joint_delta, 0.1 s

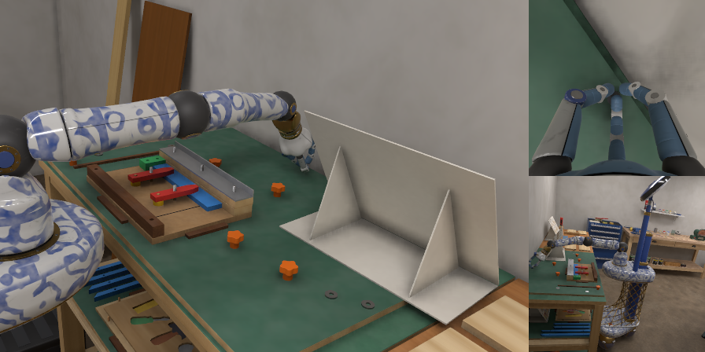R joints 9 83 59 32 120 -41 -98, 859 106 35, 59 20 -78, 43 -90 10, 10, tips 0 -13 146, 11 6 147, -11 6 146. Torso joints 530. Base. Camera -133 -915 593, 59 71 -39, 79 -61 8

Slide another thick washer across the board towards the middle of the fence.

R503500497510497506507501t500500500i500500500m499501501
